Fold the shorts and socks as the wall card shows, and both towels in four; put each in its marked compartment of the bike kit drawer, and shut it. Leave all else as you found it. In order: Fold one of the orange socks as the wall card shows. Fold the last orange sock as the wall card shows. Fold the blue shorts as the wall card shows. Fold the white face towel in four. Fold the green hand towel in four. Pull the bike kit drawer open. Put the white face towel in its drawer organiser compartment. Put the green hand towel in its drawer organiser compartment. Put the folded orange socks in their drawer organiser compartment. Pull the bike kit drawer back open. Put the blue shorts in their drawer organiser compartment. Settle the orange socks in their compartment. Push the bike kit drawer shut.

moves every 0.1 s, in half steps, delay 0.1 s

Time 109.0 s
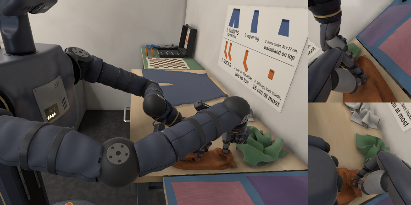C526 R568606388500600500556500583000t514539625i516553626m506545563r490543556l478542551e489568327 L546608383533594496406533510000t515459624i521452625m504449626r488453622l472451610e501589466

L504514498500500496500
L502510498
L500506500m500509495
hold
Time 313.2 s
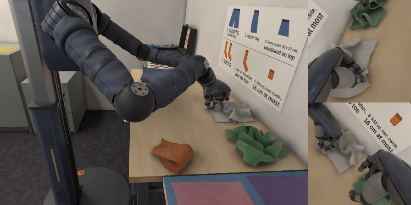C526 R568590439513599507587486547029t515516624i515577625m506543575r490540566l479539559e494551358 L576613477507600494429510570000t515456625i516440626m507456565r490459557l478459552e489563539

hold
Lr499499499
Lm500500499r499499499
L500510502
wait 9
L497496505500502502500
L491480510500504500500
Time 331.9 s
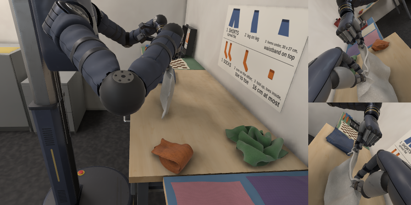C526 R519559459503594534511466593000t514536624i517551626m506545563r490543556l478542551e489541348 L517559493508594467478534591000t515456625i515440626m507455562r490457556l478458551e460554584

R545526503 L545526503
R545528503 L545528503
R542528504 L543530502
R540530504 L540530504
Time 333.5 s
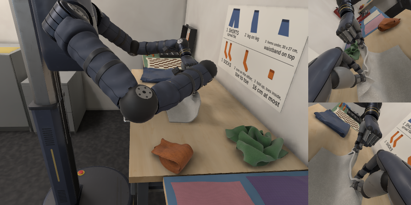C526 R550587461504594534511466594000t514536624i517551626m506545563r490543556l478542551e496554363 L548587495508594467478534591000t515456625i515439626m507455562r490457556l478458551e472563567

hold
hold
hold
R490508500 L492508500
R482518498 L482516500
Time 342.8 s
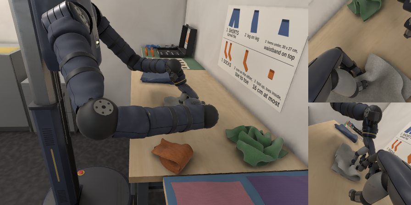C526 R539601428499587550498450587030t515516624i515578625m506544574r490540566l479539560e476556347 L545614463486598489403489521000t515468624i517450625m506457569r490460561l479460556e477577536

L500478500502496517500m500500497r500499497l500500498
R500500500 L500466498504496524500t503471488m500500497l500500498
L502464499505496530500m500500497r500499498l500499498
L502468499503498532500r500499498l500499498
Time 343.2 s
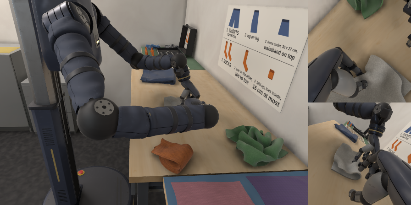C526 R539601428499587550498450587030t515516624i515578625m506544574r490540566l479539560e476557347 L544607463469595491406471517000t515468624i517450625m506456565r490459558l479460553e483572531

L502472499503500532500m500499498
L504474501505500530500r500499499l500499499
L504480501504500528500r500499499l500499499e533458475
L502486499502500527500e531456483
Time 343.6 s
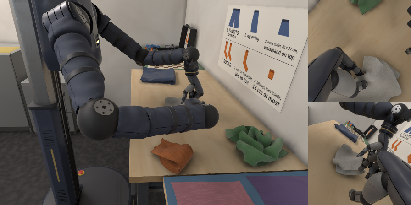C526 R539601428499587550498450587030t515516624i515578625m506544574r490540566l479539560e476556347 L544602463451587493414452516000t515468624i517451625m506456563r490458557l478459551e488566526

L502490500503500523500r500499499e528460486
L502494500502500517500t503469487e519470490
L502496500502500509500
hold
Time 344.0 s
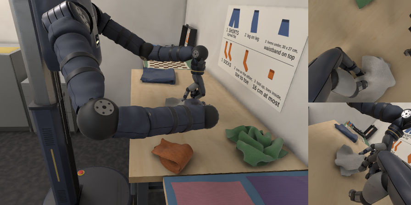C526 R539601428499587550498450587030t515516624i515578625m506544574r490540566l479539560e476556347 L544600463438578494422439515000t515469624i517451625m506455563r490457556l478458551e494558523

L498498500500500500500
hold
hold
R500498500499506506500 L500496502499500498500
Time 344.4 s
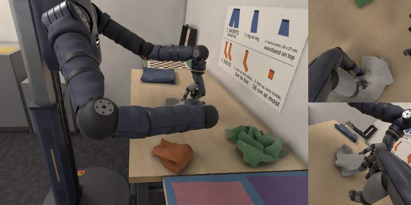C526 R539601428499587550498450587030t515516624i515578625m506544574r490540566l479539560e476556347 L544600463438578494422439515000t515469624i517452625m506455563r490457556l478458551e494557522

R500496500498512510500 L498492501499500494500e499498520
R500492500496520516500e496482484 L495488503499500487500e501496531
R501490502495526521500e494476482 L495484505499500485500e498498534
R501488502495528521500 L493482504498498485500e494504532
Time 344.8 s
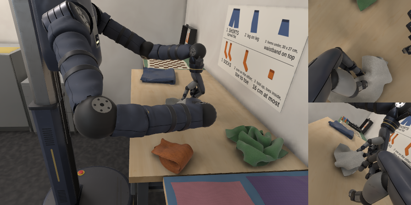C526 R539600428495588548516453587030t515516624i515578625m506544574r490540566l479539560e475553345 L543598464444583494417446515000t515469624i517451625m506455563r490457556l478458551e494557528

R502490500495528521500 L493482502498498485500
R502490499495528521500 L493482502498500485500
R502490500495528521500 L493482502498500483500
R502490500494528523500 L493484504500500484500
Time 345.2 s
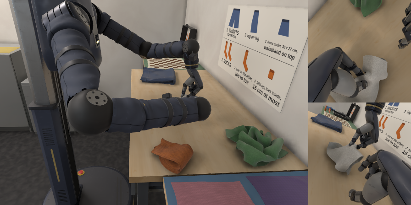C526 R540598428491588546538460584030t515516624i515578625m506544574r490540566l479539560e474550342 L542594464454588492412455515000t515468624i517451625m506455563r490457556l478458551e493558532

R501492502496528524500 L493484504499500485500
R502492500499528522500 L493482504498500485500i506529483
R502492499503526523500 L493482504498500485500
R502492500506524524500 L493484502498500485500
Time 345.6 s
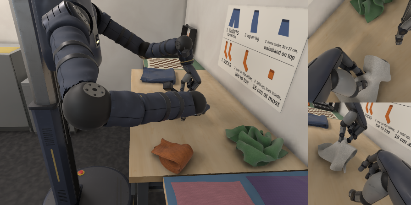C526 R540596428485587547561471574030t515516624i515578625m506544574r490540566l479539560e473545340 L541591465465593491407466516000t515468624i517451625m506455563r490457556l478458551e491560537

R502492500511524523500 L491484502498500485500
R502494500511526523500 L493484504499500485500
R501494502511526523500 L493482502499500487500
R501492504513524524500 L493482502497500487500
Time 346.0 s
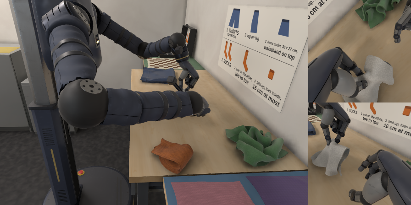C526 R540594429480580556578479559030t515516624i515578625m506544574r490540566l479539560e472543338 L540587466475596490404477516000t515468624i517451625m506455563r490457556l478458551e490561541

R501494506513524524500 L495484505498498485500
R501494506513524524500 L493484504499498485500
R501494506511524523500 L493484502499500487500
R499496504509522521500e501482494 L493486502497500487500
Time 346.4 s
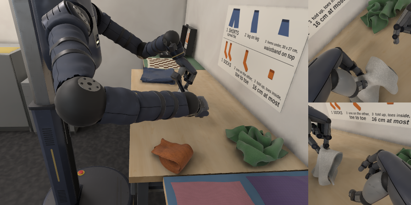C526 R540592430477570568590489541030t515516624i515578625m506544574r490540566l479539560e471541338 L539584466486598488402488515000t515468624i517451625m506455563r490457556l478458551e488561544

R499496506510520519500 L495488503499500489500
R501496504509516515500 L497490503500500492500
R500498502506510510500 L498492501499500494500
R500498502503506505500 L498496500499500496500
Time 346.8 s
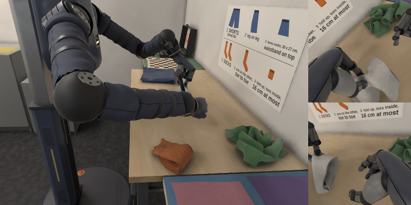C526 R540591432479562575596499528030t515516624i515578625m506544574r490540566l479539560e471539337 L539581467493599487401495515000t515468624i517451625m506455563r490457556l478458551e487562546

hold
hold
hold
hold
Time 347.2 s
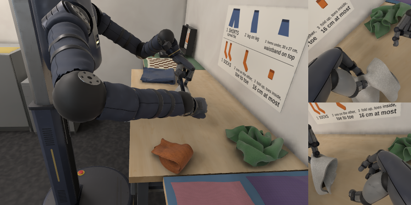C526 R540591432479561576596500527030t515516624i515578625m506544574r490540566l479539560e471538337 L539581467494599487401496515000t515468624i517451625m506455563r490457556l478458551e487562547

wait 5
R498498501502504507500t500496500i500503500
R496498501507508514500
R493498504512512519500
R489498510515516524500
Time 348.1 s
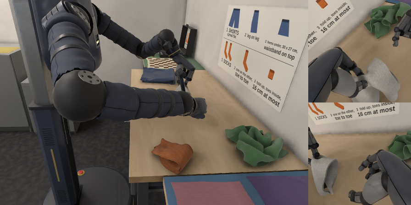C526 R540591432478558578597504524033t515513624i515580625m506544574r490540566l479539560e471538336 L539581467494599487401496515000t515468624i517451625m506455563r490457556l478458551e487562547

R487498518516516527500
R488498522516516529500
R489500526516518529500
R489502528516518527500
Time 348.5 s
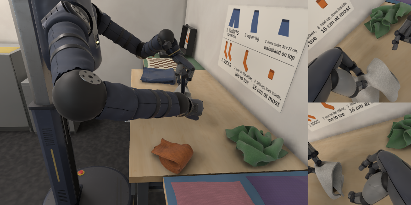C526 R537590436478544587597521514035t515512624i515581625m506544574r490540566l479539560e472538336 L539581467494599487401496515000t515468624i517451625m506455563r490457556l478458551e487562547

R488502532516516527500
R489504534514516526500
R492504533510512519500
R492502533505506512500
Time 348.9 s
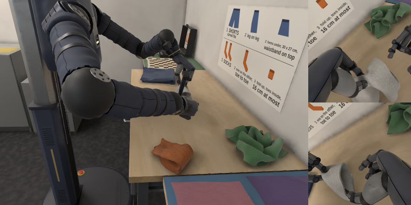C526 R535590443482530594592539505035t515512624i515581625m506544574r490540566l479539560e476536338 L539581467494599487401496515000t515468624i517451625m506455563r490457556l478458551e487562547

R492502531e510518511
R493504537500502502500e493552513
R493510544500504502500e491566518
R497508538e495554519
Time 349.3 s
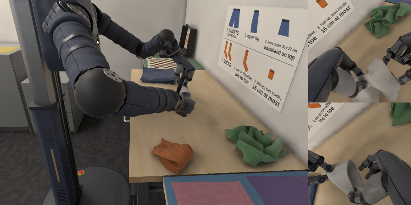C526 R534591451483526595590544504035t515512624i515581625m506544574r490540566l479539560e479540341 L539581467494599487401496515000t515468624i517451625m506455563r490457556l478458551e487562547

R499504531
R500502516
hold
hold
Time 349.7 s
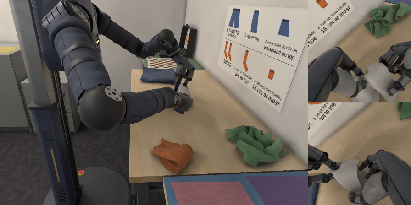C526 R533592457484526595590544503035t515512624i515581625m506544574r490540566l479539560e479548344 L539581467494599487401496515000t515468624i517451625m506455563r490457556l478458551e487562547

hold
hold
R501500494t500498500i500502500
R504498484t500490500i500511500
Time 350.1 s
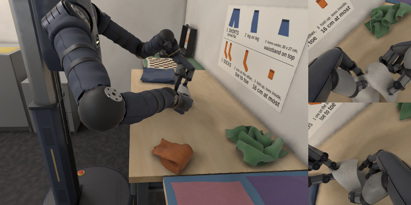C526 R533592457484526595590544503035t515512624i515581625m506544574r490540566l479539560e479548344 L539581467494599487401496515000t515468624i517451625m506455563r490457556l478458551e487562547

R508494475t500486500i500515500
R512492470
R512494470i500505500
R509496473
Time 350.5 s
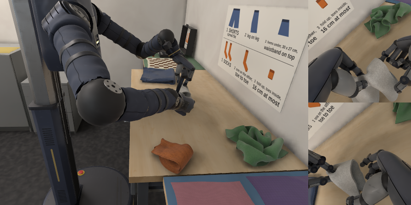C526 R535591451484526595590544503056t515499624i515596625m506544574r490540566l479539560e480540342 L539581467494599487401496515000t515468624i517451625m506455563r490457556l478458551e487562547

R507496481e516454494
R506496485
hold
hold
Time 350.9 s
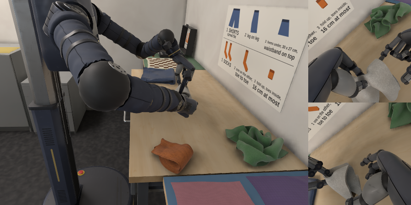C526 R537590447484526595590544503057t515498624i515596625m506544574r490540566l479539560e482533341 L539581467494599487401496515000t515468624i517451625m506455563r490457556l478458551e487562547

R498500500
hold
hold
hold
